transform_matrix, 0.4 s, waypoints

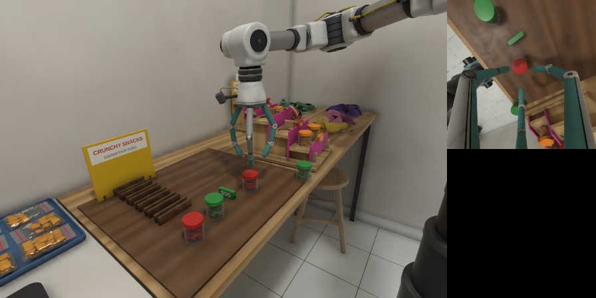R 446 -35 109, -1 0 -100, 50 -87 0, 61, tips 0 -37 199, 32 19 200, -32 18 199. Base. Camera 103 471 370, 62 -70 -36, -76 -64 -6
matrix: 0.867 0.499 -0.010 0.446 0.499 -0.867 -0.002 -0.035 -0.009 -0.003 -1.000 0.109; gripper: 0.061; thumb: 0.000 -0.037 0.199; index: 0.032 0.019 0.200; middle: -0.032 0.018 0.199
base: 0.000 0.000 0.000

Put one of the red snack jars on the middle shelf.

matrix: 0.883 0.470 -0.002 0.445 0.470 -0.883 0.004 -0.022 0.000 -0.005 -1.000 0.095; gripper: 0.062; thumb: 0.000 -0.037 0.200
